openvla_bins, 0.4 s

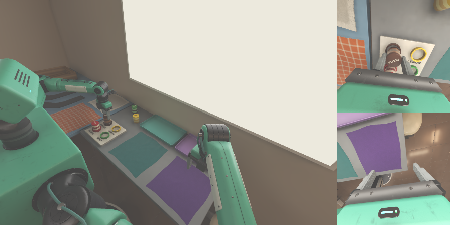R 130 241 591, -6 82 57, 76 41 -51, 110. L -424 23 1044, -6 81 58, 76 42 -51, 43. Base. Camera 725, 5 -82 -57

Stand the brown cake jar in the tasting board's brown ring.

128 128 128 128 128 128 255 127 133 134 128 128 128 87 128 128 128
